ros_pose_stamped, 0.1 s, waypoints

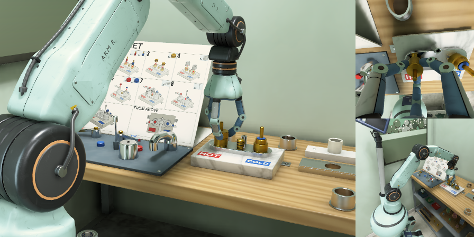R 548 -8 63, -1 0 -100, -44 -90 0, 28, tips 0 -22 145, 21 7 145, -16 16 146. Base. Camera -411 -476 387, 82 51 -26, 53 -85 1
pose: {position: {x: 0.5478, y: -0.0077, z: 0.0626}, orientation: {x: 0.974, y: -0.228, z: -0.005, w: 0.001}}
gripper: {position: 0.0283}
thumb: {thumb_x: 0.0000, thumb_y: -0.0219, thumb_z: 0.1454}
index: {index_x: 0.0211, index_y: 0.0068, index_z: 0.1452}
middle: {middle_x: -0.0158, middle_y: 0.0158, middle_z: 0.1460}
base: {forward: 0.0000, left: 0.0000, turn_left: 0.000}

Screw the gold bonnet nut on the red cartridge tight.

pose: {position: {x: 0.5482, y: -0.0075, z: 0.0641}, orientation: {x: 0.936, y: -0.352, z: -0.005, w: 0.004}}
gripper: {position: 0.0128}
thumb: {thumb_x: 0.0010, thumb_y: 0.0021, thumb_z: 0.1324}
index: {index_x: -0.0147, index_y: 0.0022, index_z: 0.1248}
middle: {middle_x: 0.0079, middle_y: -0.0156, middle_z: 0.1230}
base: {forward: -0.0003, left: -0.0003, turn_left: 0.000}
